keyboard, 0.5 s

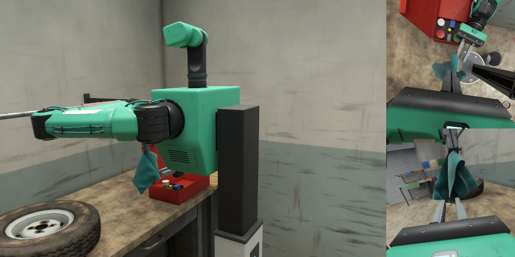R -158 460 1386, -72 4 -69, -69 0 72, 24. L -221 333 1363, 15 96 23, 85 0 -53, 2. Base. Camera 656, 0 17 98, 100 2 0

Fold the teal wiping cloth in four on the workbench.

R> a16 f1 s16 L> x1
